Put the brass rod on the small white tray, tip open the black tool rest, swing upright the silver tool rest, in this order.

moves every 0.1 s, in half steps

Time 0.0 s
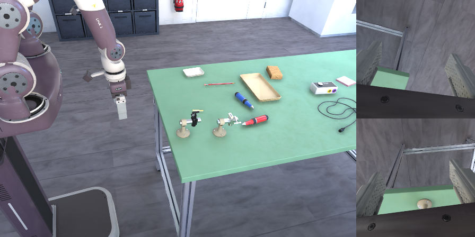C540 R454647436499600499465500594094e431525420 L404635564499600499466500594094e384524523

R499498498 L498498496
B503500499
B512501497
R501500497 L502498499 B524502494
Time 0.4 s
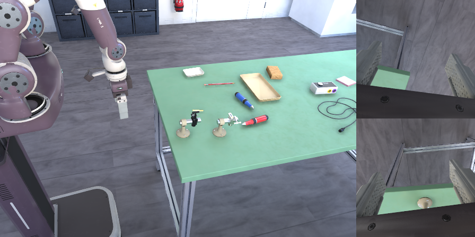C540 R456646436500600499466501594094e433525421 L407635565500600499467500594094e387525524

B536503491
B545503488
B552504486
B557504486
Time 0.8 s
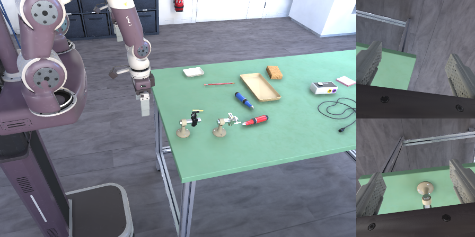C540 R476646441499600499469501595094e450525426 L433635572499600499470501596094e407525531

B559504485
B556504485
B553504486
B547503488
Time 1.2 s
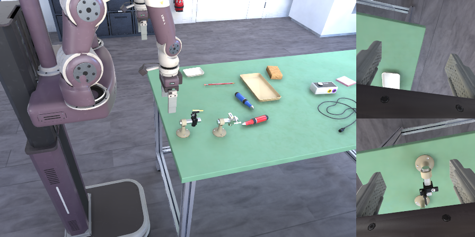C540 R499647447499600499474501596094e473525432 L462635579499600499475501597094e434524539

B538502490
B528502493
B516502496
hold
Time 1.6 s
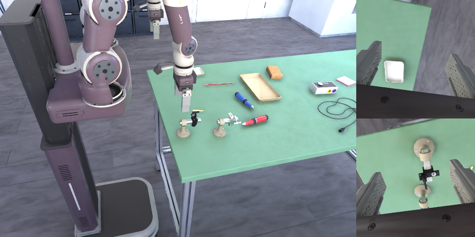C540 R509647448499600499475501597094e484524435 L474635582499600499476500597094e448524543

hold
hold
hold
hold
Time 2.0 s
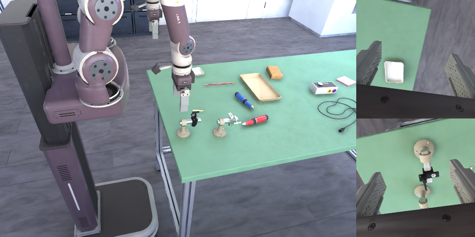C540 R508646448500600499475501597094e484525435 L472635581499600499476501597094e449524543

hold
hold
hold
L511508474500502500496
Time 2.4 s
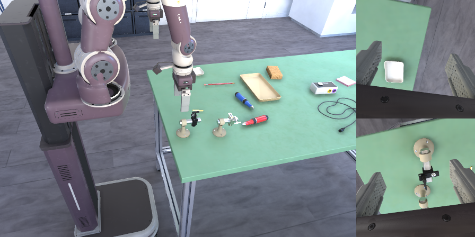C540 R508646448499600499475501597094e484524435 L473635581499600499476500597094e449524543

L531520450500502500489
L546528430500504500500
L552534417500506500493
L554536412499506498500
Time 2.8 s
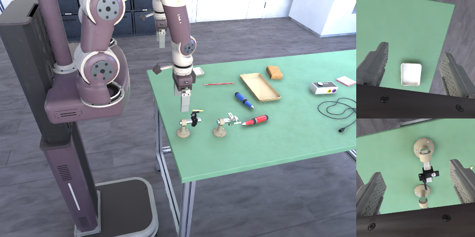C540 R509647448499600499475501597094e484525435 L484643565498600500480500598076e456526539

L554536412499506498493
L552536413499506498500
L554536412499506498493
L556536411498506496500
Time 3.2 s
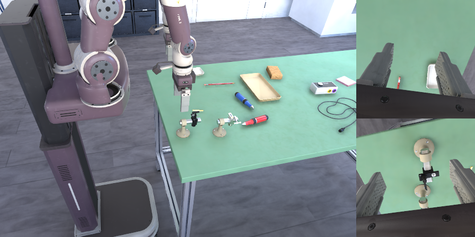C540 R508646448499600499475501597094e484524435 L496651546498600500484499599062e467530531

L556536411498506496495
L556536413
L555536414497504499496
L554536412497506499500
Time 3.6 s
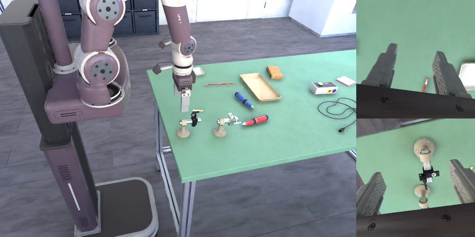C540 R509646448499600499475501597094e484524435 L508659528498600500488499599053e478537521

L556538411498506496495
L556538413498506496500
L556536413499506498496
L555538414499506498500
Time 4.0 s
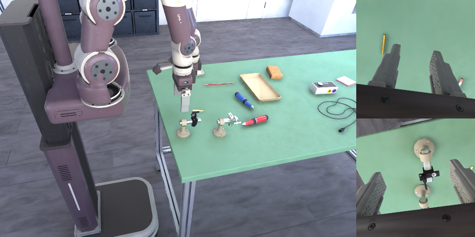C540 R509646448499600499475501597094e484524435 L520668509499600501492499600044e488547509

L552544417497504497496
L544552429497504497500
L535558444499506498500
L521558467499506498500
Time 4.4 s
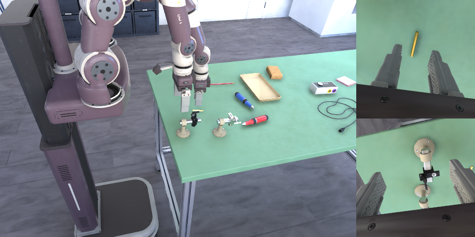C540 R509647448499600499475501597094e484524435 L529679496499600501495499600040e495560499

L507550486
L501528497
hold
hold
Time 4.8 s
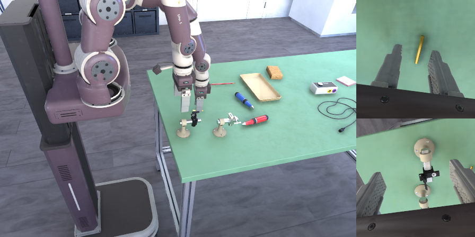C540 R509647448499600499475500597094e484524435 L530686494500600500497500600040e497566497

hold
hold
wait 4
L498500501500502500482
L499504503
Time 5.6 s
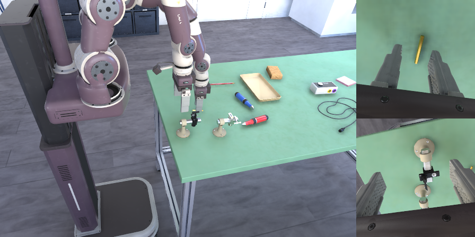C540 R509647448499600499475500597094e484524435 L530686494500600500497500600038e497566498

L497508503
L497508503
L498508505499500498500
L498508505
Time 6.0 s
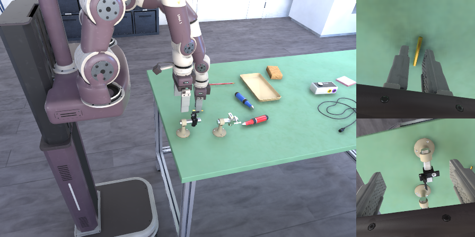C540 R509647448499600499475500597094e484524435 L530688495500600500498500600022e497568498

L499508503
L498508501
L498510501
L498510501
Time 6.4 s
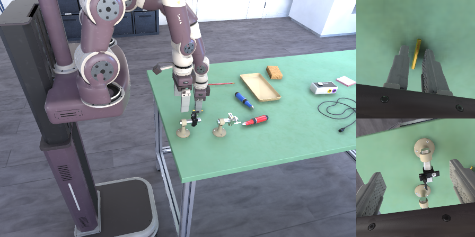C540 R509647448499600499475500597094e484524435 L530690495500600500498500600022e498570498

L498508501
L498508501
L498508501
L498498501
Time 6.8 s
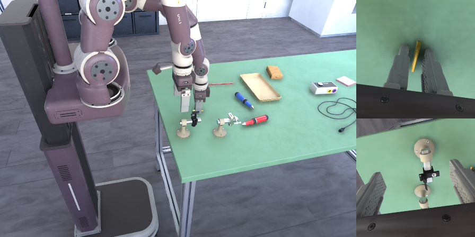C540 R508646448499600499475500597094e484524435 L530692495500600500498500600022e498571498

hold
hold
hold
hold
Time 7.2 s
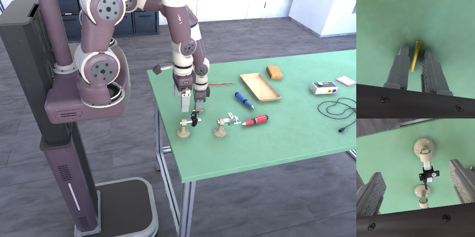C540 R509647448499600499475500597094e484524435 L530692496500600500498500600022e498571498

hold
L499498498
L499496498500500500478
hold
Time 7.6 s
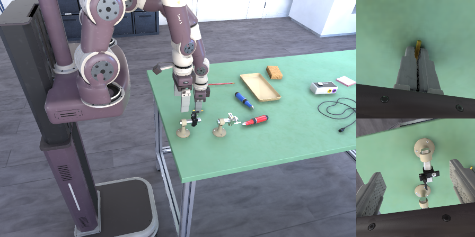C540 R509647448499600499475500597094e484524435 L530691495500600500498500600005e498571498

hold
hold
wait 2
L497472503
L498446510500498500500
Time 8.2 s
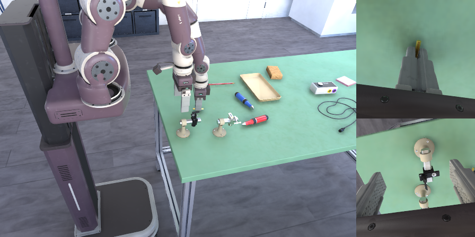C540 R509647448499600499475500597094e484524435 L530687496501600500498500600004e498569499

L495436535500496500500
L494438563500492500500
L496456587501490502500
L495476600501490502500
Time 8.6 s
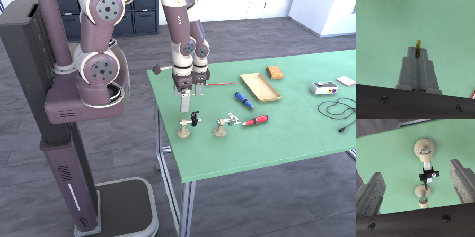C540 R508646448499600499475500597094e484524435 L529677511500600499492501600004e495558507

L494490605501492502500
L496498604503492501500
L494500605502490499500
L494498605502490499500
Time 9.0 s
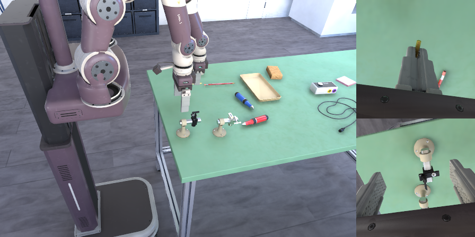C540 R509647448499600499475500597094e484524435 L529676533500600499485501599004e493559522

L494498605502490499500
L495498602503490501500
L494500605503490501500
L494500605502492499500
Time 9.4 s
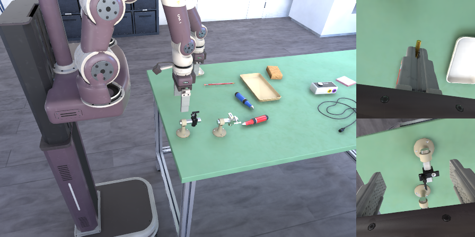C540 R509646448499600499475500597094e484524435 L528676556500600499478501597004e491562536

L495500602502492499500
L495502602504492498500
L495516596502492499500
L496530582502490499500
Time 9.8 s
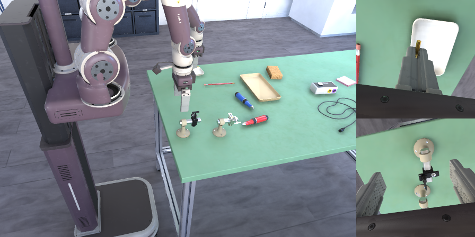C540 R508646448499600499475500597094e484524435 L528679577500600499471501596004e488570548

L497538554502490499500
L499540522503494501500
L500526504
L499506498502498499500
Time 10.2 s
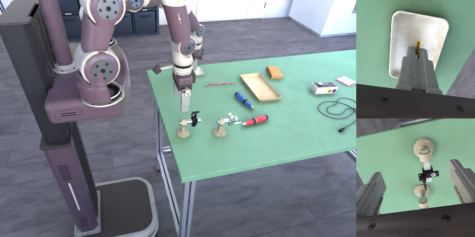C540 R509646448499600499475501597094e484524435 L528686583499600500468500595004e487580552

hold
hold
hold
hold
L498498496
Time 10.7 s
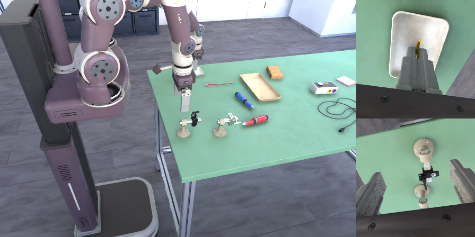C540 R509646448499600499475501597094e484524435 L528686583499600500467500594004e487580552

hold
hold
hold
L499500498
L500504500
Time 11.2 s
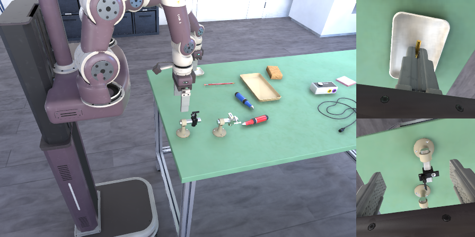C540 R509646448499600499475501597094e484524435 L528686582499600500467500594004e487580552

L500508500
L499510498
L502508499
L500508500
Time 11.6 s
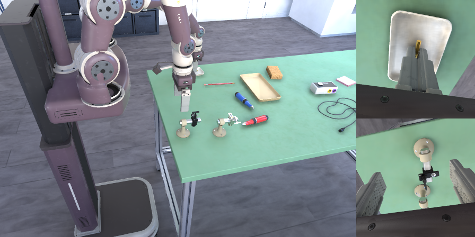C540 R509646448499600499475501597094e484524435 L528689583499600500467500594004e488582553

L498508496
L498508496
L499508498
L499508498
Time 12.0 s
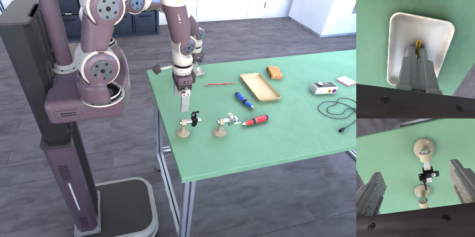C540 R508646448499600499475501597094e484524435 L528691583500600500467500594004e488584553

L497498497
hold
hold
hold
L499498498
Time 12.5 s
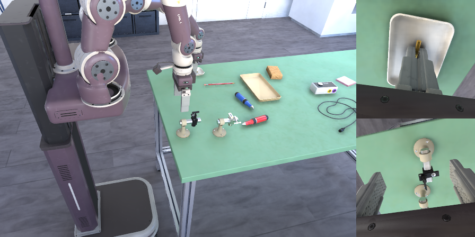C540 R509646448499600499475501597094e484524435 L528691583500600500467500594004e488584553

hold
hold
L497496499
L497496499502500499516
L499496498
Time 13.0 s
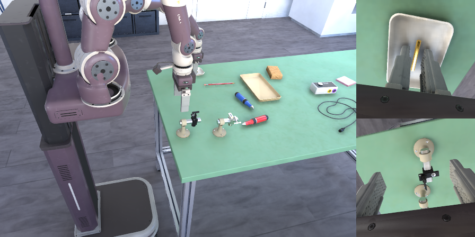C540 R509646448499600499475501597094e484524435 L528691583500600500467500594019e488584553

hold
hold
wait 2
R505500502500516500495 L497472497
R513502505500532500490 L493444494500500500525
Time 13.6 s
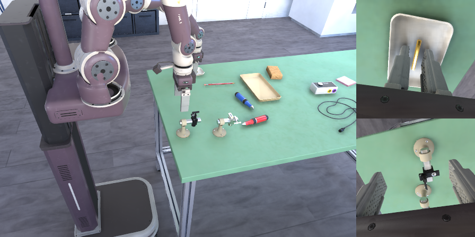C540 R509647448499600499477501597092e484525436 L528690582500600500467500594020e488582552

R515504505500536500500 L480424484
R515504505502536499494 L465414474500500500540
R513502505502536499500 L451418462498500501532
R514502507500538500495 L445428458498500501519
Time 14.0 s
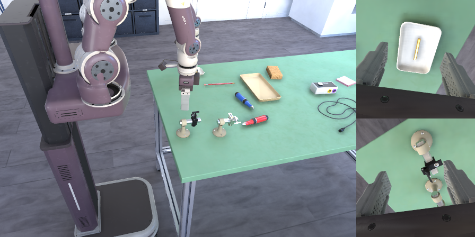C540 R513648450499600500508500600078e487526436 L521671578501600501467500594077e483562549

R514502507500536500500 L453444466
R516502506501536497495 L466462475
R514504507502536499500 L480480484
R514502507502536499495
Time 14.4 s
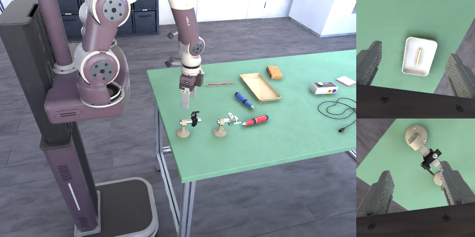C540 R516649452499600500536500593068e489528438 L514663572501600500467500594094e478550546

R513502505500536500500
R510502504500536500495
R510502504501536497500
R510502504501536497494
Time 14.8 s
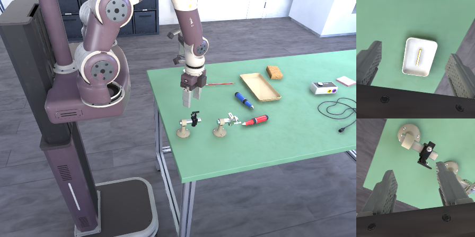C540 R519649453499600500558501581058e491529438 L514663572500600500467500594094e478550546

R510504504500536500500
R510506504500538500500
R508508503500536500500
R505510502502536499500
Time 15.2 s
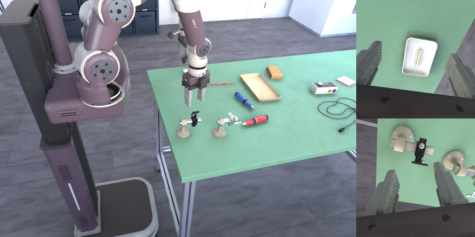C540 R522651455500600500581501559052e493531440 L514663572500600500467500594094e479550546

R503512501502536499500
R502512499500536500497
R502512499500536500497
R499512498502532499500
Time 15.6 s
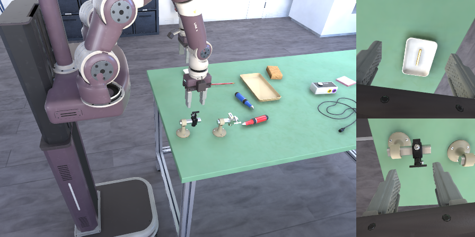C540 R523654455499600500594501533049e495534441 L514663572500600500467500594094e478550546

R499508498502518499500
hold
R499498498499500498500
hold
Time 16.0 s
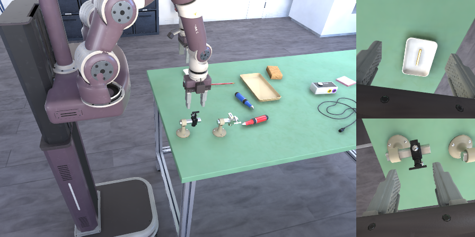C540 R523655455500600500597500525049e495534441 L514663572500600500467500594094e478550546

R497498499500500500500
hold
hold
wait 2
R498498496
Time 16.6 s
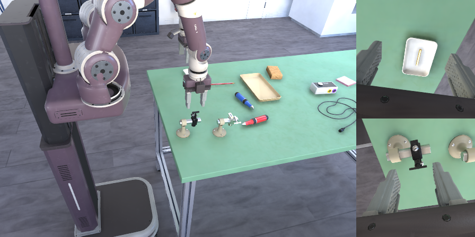C540 R523655455500600500597500525049e495534441 L514663572500600500467500594094e479550546

R498498494
hold
R497498497
hold
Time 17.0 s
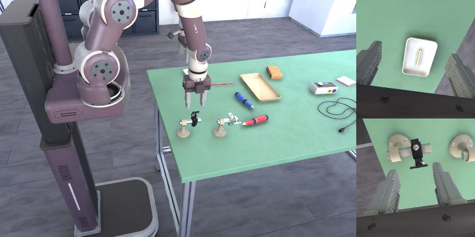C540 R523655455500600500597500525049e495534441 L514663572500600500467500594094e478550546

hold
R503518497
R507538495
R505540496
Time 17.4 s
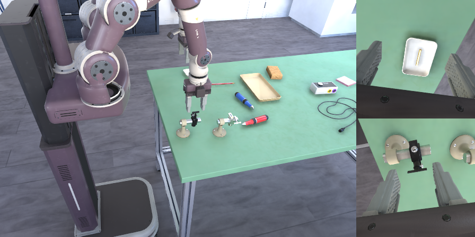C540 R524661455500600500597500525049e498538442 L514663572500600500467500594094e478550546

R501532497500500500493
R499518498
R497506499
R497500499
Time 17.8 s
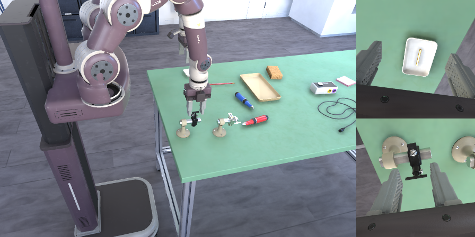C540 R524664455500600500597500525042e500541443 L514663572500600500467500594094e478550546

hold
hold
R499498498502500499485
hold
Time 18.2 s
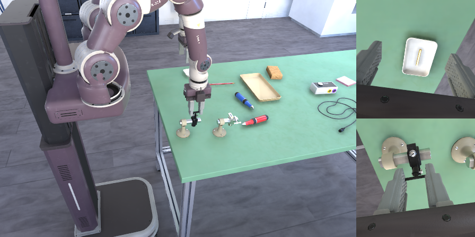C540 R524664455500600501597500525029e500541443 L514663572500600500467500594094e478550546

hold
hold
R498498496500500500496
hold
hold
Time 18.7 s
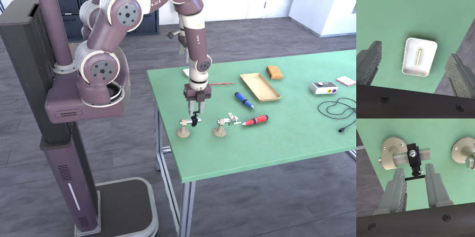C540 R524664455500600501597500525030e500541443 L514663572500600500467500594094e478550546

R501498491
R502496484
R504498474497500499500
R506502469
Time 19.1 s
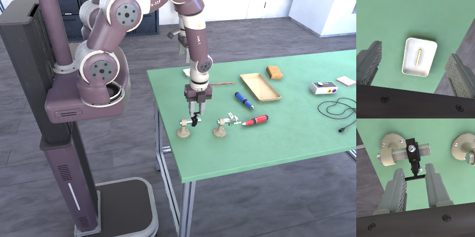C540 R524664452500600500597500525030e501541441 L514663573500600500467500594094e478550546

R506508467
R506516469
R506520473
R504524479
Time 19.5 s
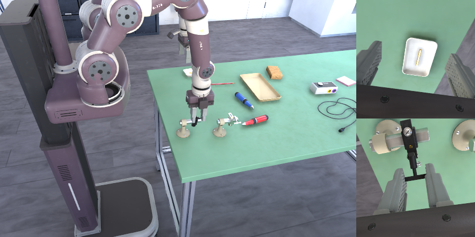C540 R526667446500600500597500525030e504543438 L514663572500600500467500594094e479550546

R503522486
R501516491
R500512496
R498510496
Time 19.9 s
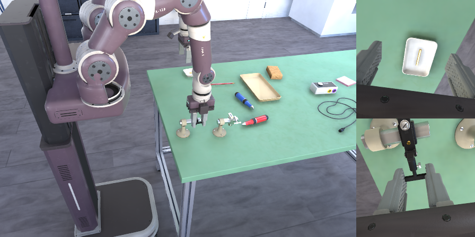C540 R526671445499600500597501525030e506546437 L514663572500600500467500594094e478550546

hold
R499502498500500500520
hold
hold
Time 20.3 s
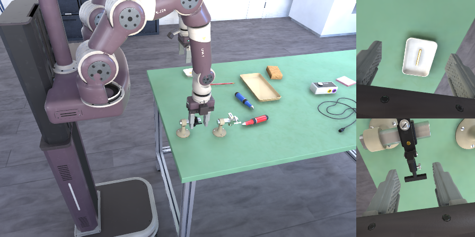C540 R526672444500600500597500526050e507547437 L514663572500600500467500594094e479550546

hold
hold
hold
R504474498 L497498499
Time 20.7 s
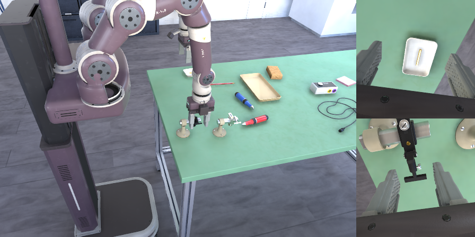C540 R526671444499600500597501526050e507547437 L514663572500600500467500594094e478550546

R515450500
R545452503
R576468505
R596482507
